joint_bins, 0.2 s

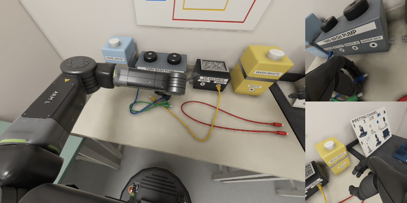R joints 110 93 -83 134 -115 78 -64, 439 -372 212, 49 42 -76, 52 -85 -13, 29, tips 15 25 124, 24 69 125, 6 69 125, -10 41 66, -22 39 60. L joints 92 16 -97 99 49 -97 120, 525 35 15, 5 -6 -100, -82 -58 0, 13, tips 15 -31 125, 23 -59 125, 6 -57 125, -10 -40 66, -22 -39 60. Torso joints 207. Base. Head 12 46. Camera 133 14 483, 58 14 -80, 20 -98 -3

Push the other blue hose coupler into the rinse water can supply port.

128 128 128 128 128 128 128 77 128 128 128 128 128 128 128 128 128 128 128 128 128 128 128 128 128 128 128 128 128 128 0 130 112 123 127 136 126 127 131 125 128 128 126 129 128 126 128 128 128 128 128 128
